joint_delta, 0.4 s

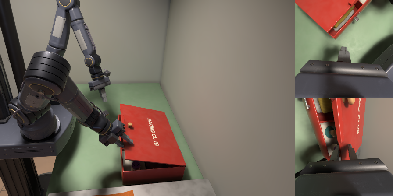R joints 39 33 29 141 -158 42 38, 433 -244 162, 70 0 -71, 71 0 70, 26. L joints -19 19 -7 140 -17 7 -25, 333 92 188, 25 -32 -91, -78 -62 0, 0. Torso joints 578. Base. Camera 356 -936 815, 18 84 -51, 98 -17 7

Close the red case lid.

R521544494502451534507503 B500500500
